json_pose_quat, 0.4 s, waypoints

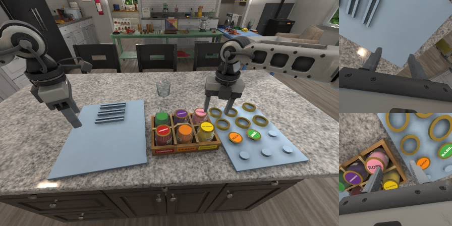R 516 -102 111, 0 0 -100, -1 -100 0, 65. L 363 342 154, 0 0 -100, -76 -65 0, 62. Base. Head 9 42. Camera 123 13 425, 74 12 -67, 16 -99 0
{"right": {"position": [0.516, -0.102, 0.111], "rotation": [0.000, -1.000, 0.005, 0.000], "gripper": 0.065}, "left": {"position": [0.363, 0.342, 0.154], "rotation": [0.002, 0.908, -0.418, 0.001], "gripper": 0.062}, "base": [0.000, 0.000, 0.000], "head": [0.156, 0.730]}

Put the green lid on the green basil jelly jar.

{"right": {"position": [0.495, -0.259, 0.067]}, "left": {"position": [0.363, 0.341, 0.154]}, "head": [0.158, 0.730]}
